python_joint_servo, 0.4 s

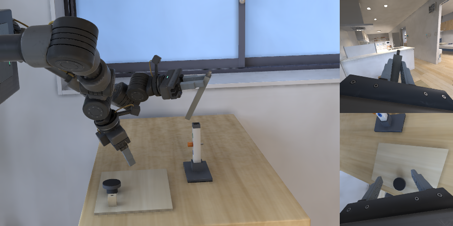R joints 97 29 -123 120 -32 -22 144, 489 -88 885, 28 43 -86, 46 -84 -28, 78. L joints 52 15 -70 89 33 -32 -162, 731 9 1076, 93 -35 13, -29 -89 -34, 22. Torso joints 736. Base. Camera 588 -1518 1367, 3 97 -25, 100 -4 -3
right.servo_j([1.696, 0.498, -2.150, 2.087, -0.554, -0.389, 2.520])
right.gripper.move(0.078)
left.servo_j([0.916, 0.261, -1.230, 1.560, 0.574, -0.566, -2.830])
left.gripper.move(0.022)
torso.move(0.736)
base.move(0.000, 0.000, 0.000)

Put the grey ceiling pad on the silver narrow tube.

right.servo_j([1.772, 0.295, -2.163, 2.013, -0.768, -0.180, 2.558])
left.servo_j([0.906, 0.178, -1.305, 1.440, 0.987, -0.445, -2.937])
left.gripper.move(0.000)
torso.move(0.733)
